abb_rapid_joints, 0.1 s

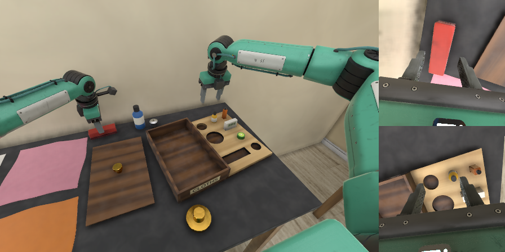R joints 107 48 -105 87 -84 80 -143, 690 -329 150, 18 1 -98, 0 -100 -1, 62. L joints 91 19 -94 62 84 -80 -42, 783 133 65, 18 2 -98, -98 -9 -18, 59. Torso joints 526. Base. Head -20 40. Camera 136 -31 526, 71 -26 -65, -35 -94 0
T_ROB_R: MoveAbsJ [107.3,48.4,-105.4,86.7,-84.3,79.5,-143.0], vmax, fine, tool0;
T_ROB_R: g_MoveTo 62.2;
T_ROB_L: MoveAbsJ [90.8,19.4,-93.9,61.7,84.4,-80.1,-41.7], vmax, fine, tool0;
T_ROB_L: g_MoveTo 59.0;
Set_torso [526.3];
Set_base [0.0,0.0,0.0];
Set_head [-20.2,40.2];

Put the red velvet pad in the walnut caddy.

T_ROB_R: MoveAbsJ [107.3,48.3,-105.4,86.7,-84.3,79.5,-143.0], vmax, fine, tool0;
T_ROB_L: MoveAbsJ [90.6,19.4,-93.9,61.6,84.3,-79.9,-41.6], vmax, fine, tool0;
Set_base [0.1,0.0,0.0];
Set_head [-20.2,40.3];
